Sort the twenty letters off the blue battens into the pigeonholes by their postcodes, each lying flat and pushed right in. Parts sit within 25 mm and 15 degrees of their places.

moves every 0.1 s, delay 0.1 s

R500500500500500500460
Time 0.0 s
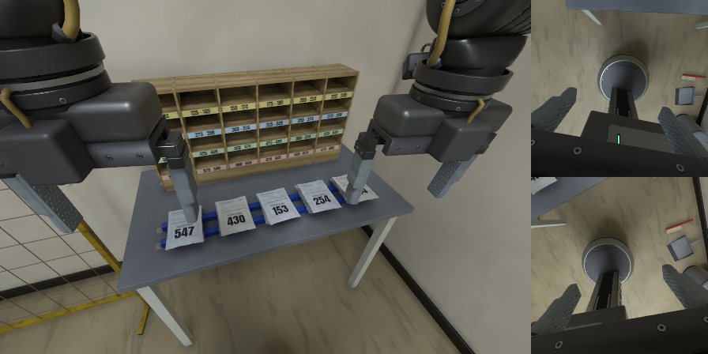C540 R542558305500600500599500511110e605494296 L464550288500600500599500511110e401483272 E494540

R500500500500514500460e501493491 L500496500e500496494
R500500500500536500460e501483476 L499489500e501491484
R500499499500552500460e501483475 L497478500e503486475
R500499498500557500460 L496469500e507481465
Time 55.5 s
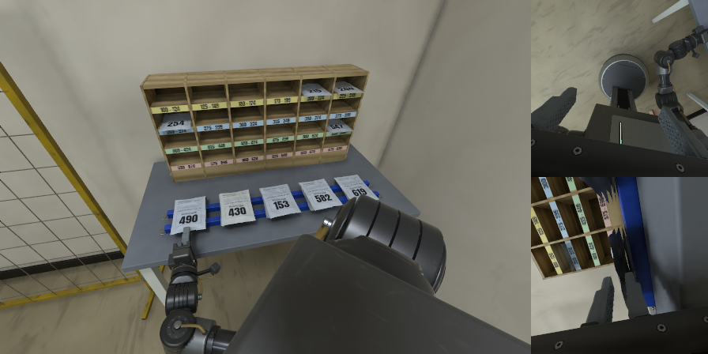C539 R434653364479500598500600500017e508652283 L431536239500600500554500584110e421474173 E443539

R500499500500500500483
hold
R500500500
hold
hold
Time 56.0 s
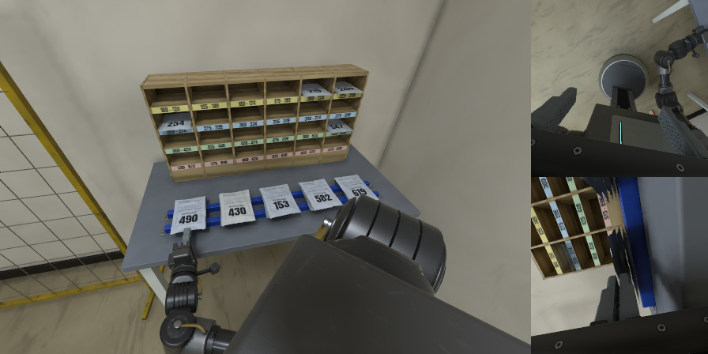C539 R434653364479500598500600500003e508652283 L431536239500600500554500584110e421474173 E443539

hold
R501491499
R501480499
R502465499
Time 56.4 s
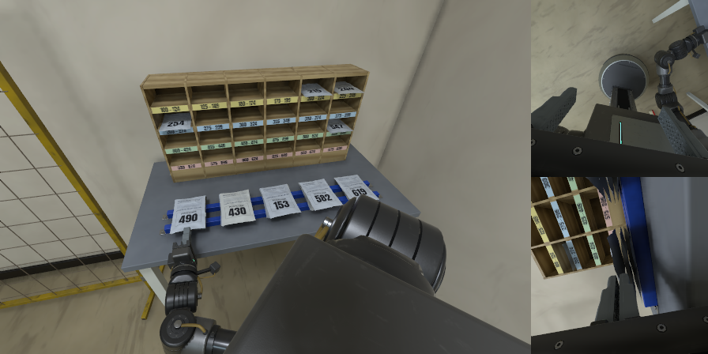C539 R434651364478500598500600500003e508652283 L431536239500600500554500584110e421474173 E443539

R506455501
R519458510e509503512
R533468519
R543478526
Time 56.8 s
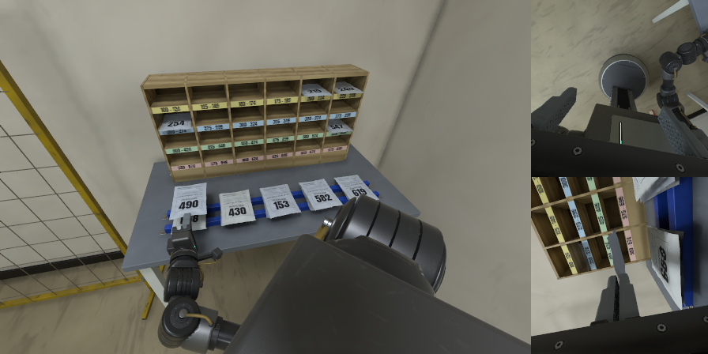C539 R439635367478500598500600500003e509652285 L431536239500600500554500584110e421474174 E443539

R547485528
R547488529
R547488529e542501527
R548488529e544498529
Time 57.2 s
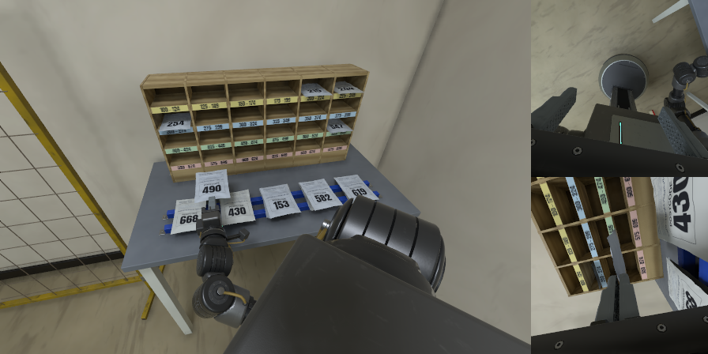C539 R458628378478500598500600500003e523655293 L431536239500600500554500584110e421474173 E443539

R548489529e546495529
R548489529e547492528
R547488528
R547488528
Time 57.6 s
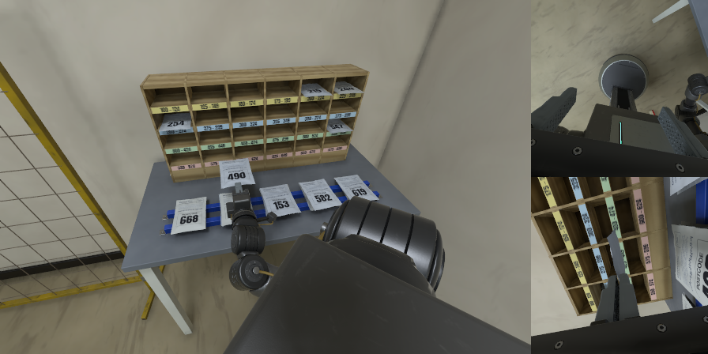C539 R478624390478500598500600500003e541653305 L431536239500600500554500584110e421474173 E443539

R547488529
R547489529
R548489529
R548489528e565453532
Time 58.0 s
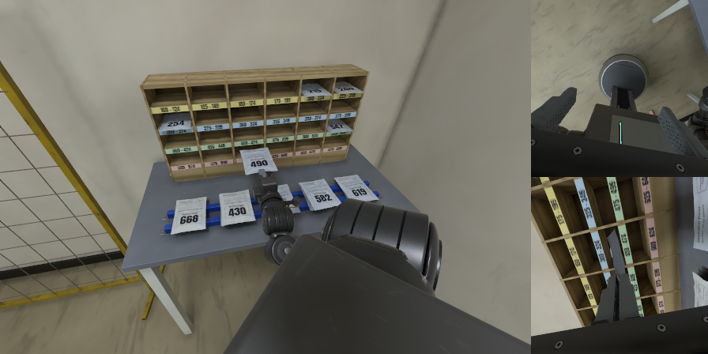C539 R497619402478500598500600500003e564644317 L431536239500600500554500584110e421474173 E443539

R547489528e563445531
R547488528e558439526
R544489527e549440519
R533491521500500500500e535451513
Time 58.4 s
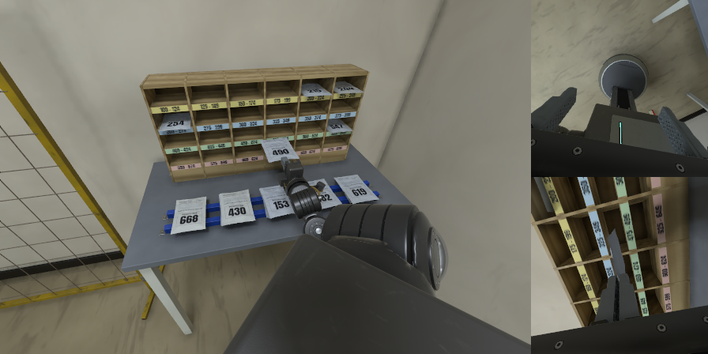C539 R516614414478500598500600500003e589622329 L431536239500600500554500584110e421474173 E443539

R522494514
R512497507
hold
hold
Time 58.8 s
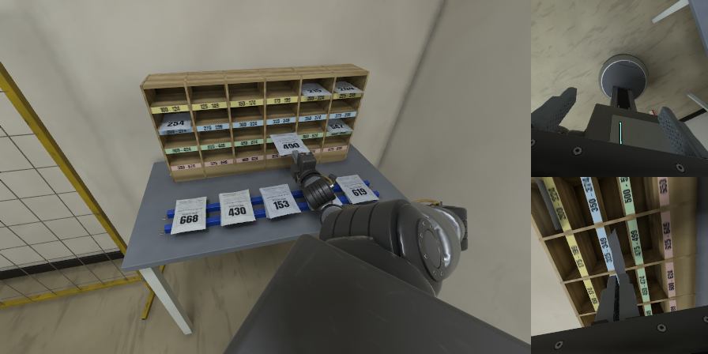C539 R525612420478500598500600500003e599607333 L431536239500600500554500584110e421474173 E443539

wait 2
L500500500
R501500499
R500500499
hold
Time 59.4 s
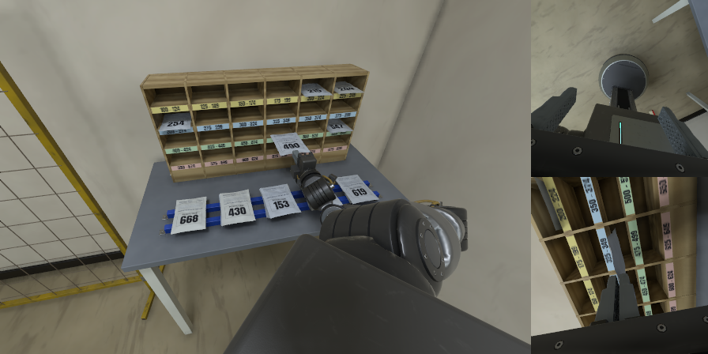C539 R525612419478500598500600500003e600607333 L431536239500600500554500584110e421474173 E443539

hold
hold
R498500507
R497501516
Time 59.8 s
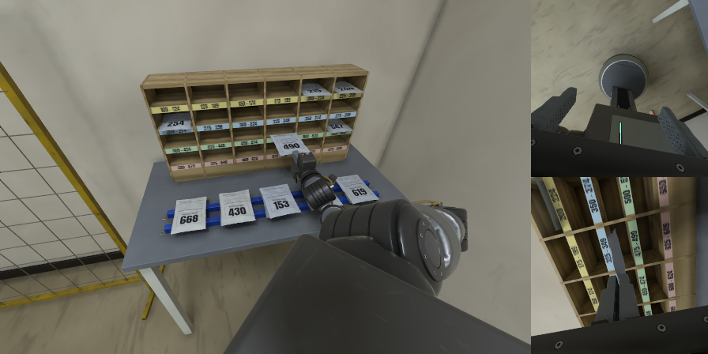C539 R525612420478500598500600500003e599607333 L431536239500600500554500584110e421474173 E443539

R494502529
R491503539
R489504546e484487530
R489505548e482488530
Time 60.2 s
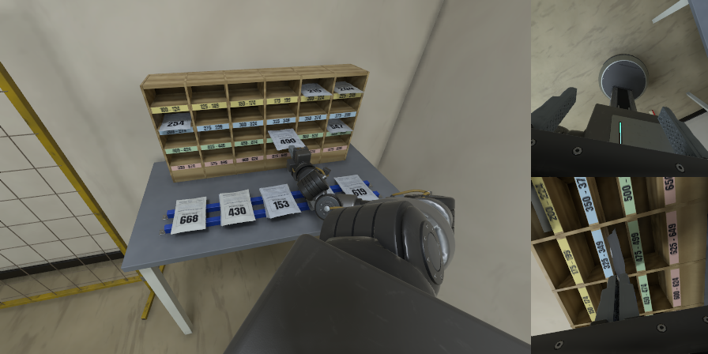C539 R522614432478499598500600500003e596605340 L431536239500600500554500584110e421474173 E443539

R490507547
R491509544
R491511540
R492511535
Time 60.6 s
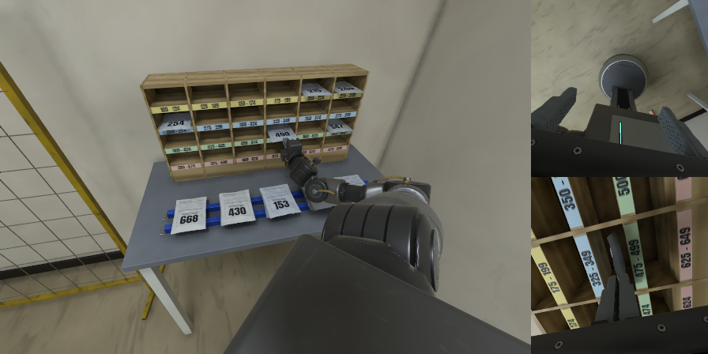C539 R518617452478499598500600501003e587603351 L431536239500600500554500584110e421474173 E443539

R494508525
R496504515499499500514
R498501506e497497504
R500500502500500500500e499497503
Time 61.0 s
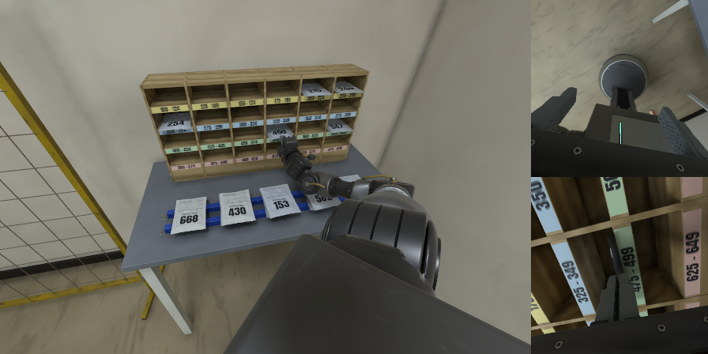C539 R515619461478500598500600500010e580606354 L431536239500600500554500584110e421474173 E443539

R500500500
hold
hold
hold
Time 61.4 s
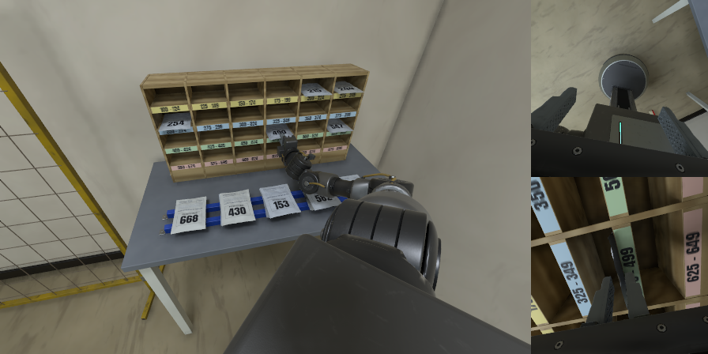C539 R515620461478500598500600500017e580605355 L431536239500600500554500584110e421474173 E443539

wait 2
R502500492
R504500482
R505501467
R506502455
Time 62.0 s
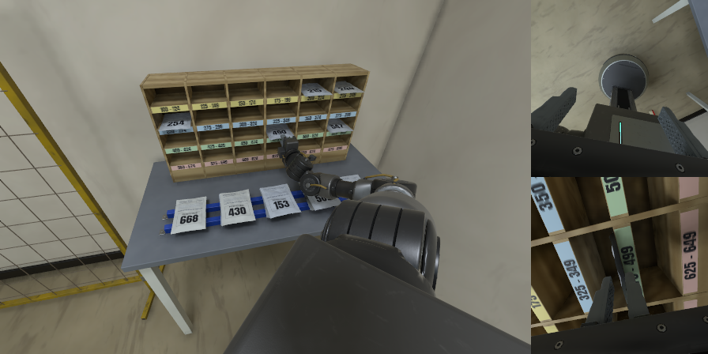C539 R516620458478500598500600500017e582605354 L431536239500600500554500584110e421474173 E443539

R504505448e519506478
R502507446e515511476
R500508446e510518473
R500508446e508524469
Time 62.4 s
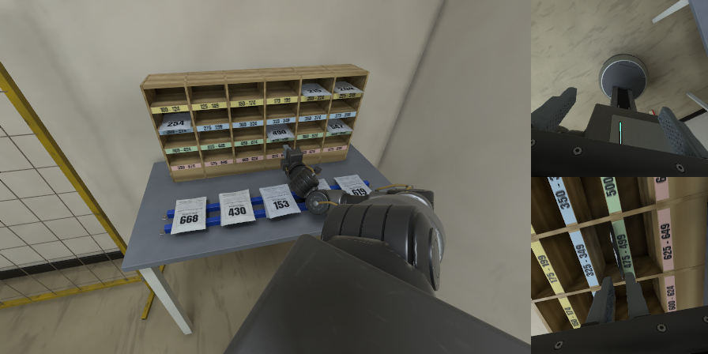C539 R518621438478500597500600500017e589607346 L431536239500600500554500584110e421474173 E443539

R500508446e506527466
R500508446e503528463
R500509445
R500508446
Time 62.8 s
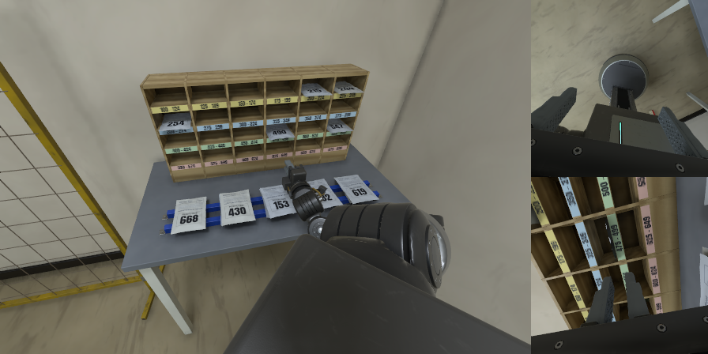C539 R518625416478501598500600499017e593617332 L431536239500600500554500584110e421474173 E443539

R499509446
R499508446
R500508447e497524439
R500508449e497519438
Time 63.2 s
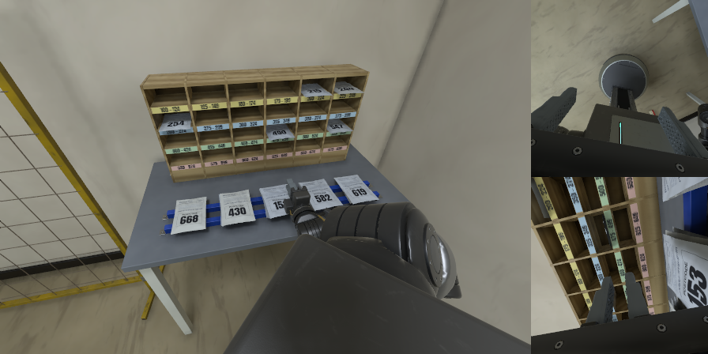C539 R518628394478501598500600499017e593627313 L431536239500600500554500584110e421474173 E443539

R500506461
R499503474
R499502488
R499502496
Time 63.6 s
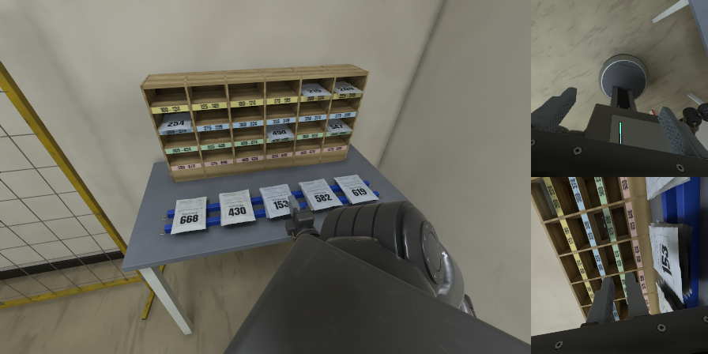C539 R519630377478500598500600500017e592632294 L431536239500600500554500584110e421474174 E443539

hold
hold
hold
R500509500
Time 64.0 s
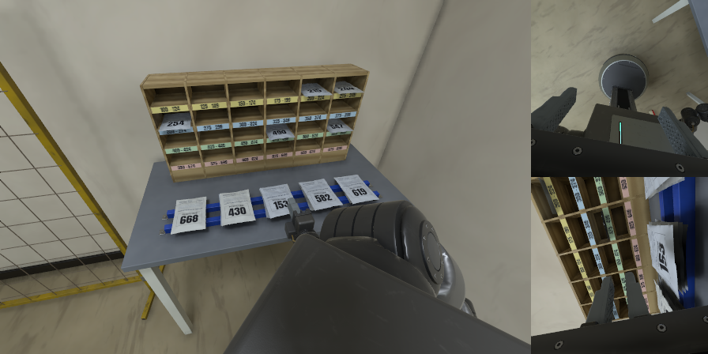C539 R518631376478500598500600500017e592633292 L431536239500600500554500584110e421474173 E443539

R499520500500499500500
R498535499500498500500
R497544500500497500500
R496539505
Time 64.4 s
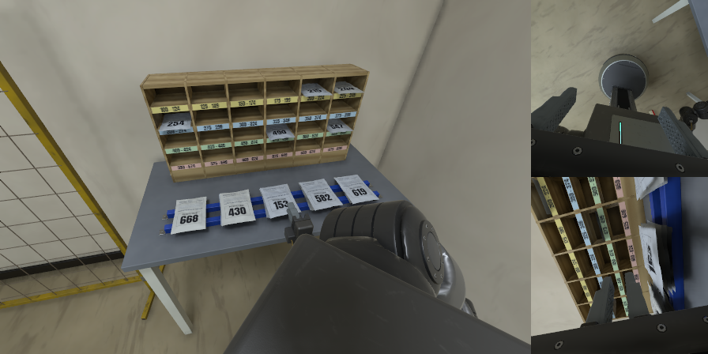C539 R518638376477500597500600500017e592633292 L431536239500600500554500584110e421474173 E443539

R496526510
R495513512499499500500
R497504510
R499500506
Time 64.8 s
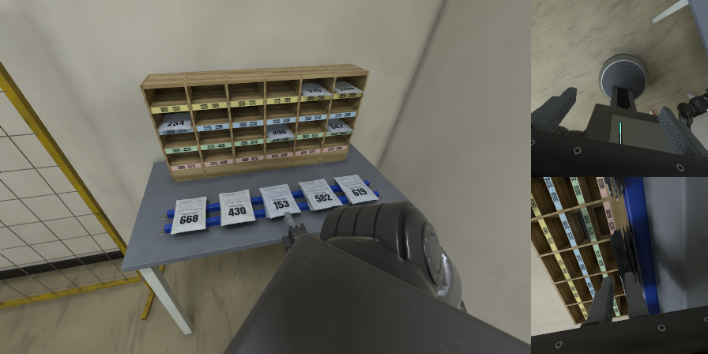C539 R516651379475500597500600500017e590634293 L431536239500600500554500584110e421474173 E443539

hold
hold
R499499500500500500483
hold
